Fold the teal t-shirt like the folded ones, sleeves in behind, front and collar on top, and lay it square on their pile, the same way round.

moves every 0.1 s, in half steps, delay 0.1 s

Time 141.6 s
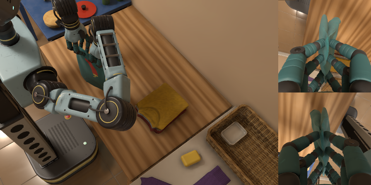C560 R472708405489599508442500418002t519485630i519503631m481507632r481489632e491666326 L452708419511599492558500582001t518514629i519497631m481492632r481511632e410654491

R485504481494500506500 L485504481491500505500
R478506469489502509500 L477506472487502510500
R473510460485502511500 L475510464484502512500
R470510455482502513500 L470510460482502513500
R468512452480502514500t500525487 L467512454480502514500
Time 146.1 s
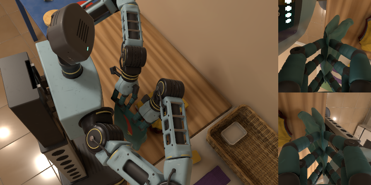C560 R512714339465593489428466439002t519485629i519504631m481508633r481490632e528673270 L496714359483593467572534561001t518514629i519496631m481492632r481510632e492663452

hold
hold
hold
hold
hold
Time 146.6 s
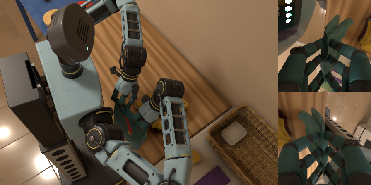C560 R512714339465593489428466439002t519485629i519504631m481508633r481490632e528673270 L495714359483593467572534561001t518514629i519496631m481492632r481510632e492663452

hold
hold
hold
hold
hold
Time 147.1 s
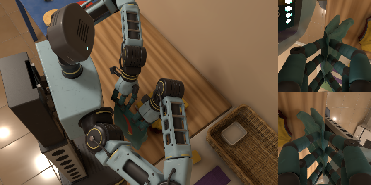C560 R512714339465593489428466439002t519485629i519504631m481508633r481490632e528673270 L495714359483593467572534561001t518514629i519496631m481492632r481510632e492663452

hold
hold
hold
hold
hold
hold
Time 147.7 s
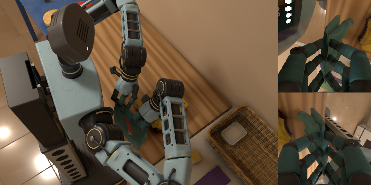C560 R512714339465593489428466439002t519485629i519504631m481508633r481490632e528673270 L495714359483593467572534561001t518514629i519496631m481492632r481510632e492663452

hold
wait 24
R496508505 L496508505
R494516506 L495516507
R494524510 L493524511
R494528513 L494528513
